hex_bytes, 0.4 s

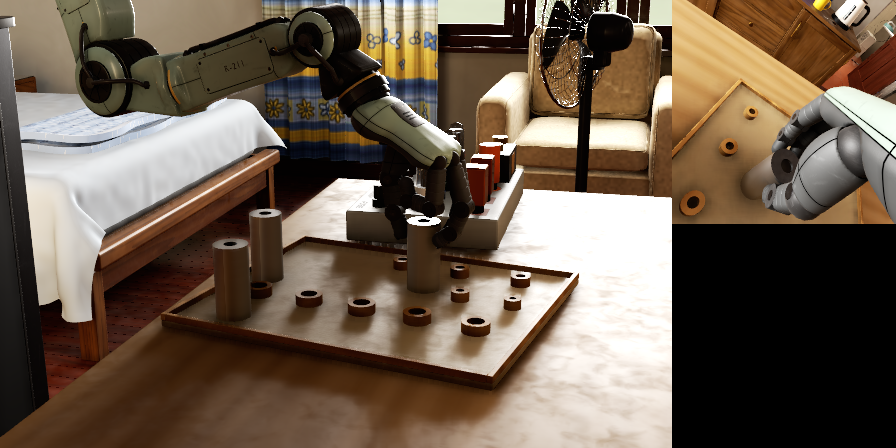R 101 347 1157, 0 100 0, 88 0 -48, 35, tips 19 28 149, 31 82 150, 8 82 150, -13 49 79. Camera 433, -1 28 96, 100 2 0

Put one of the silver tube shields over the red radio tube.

80C7FD7B8800800800D788168E07C57F47AC7E98007B67DE8008037D0
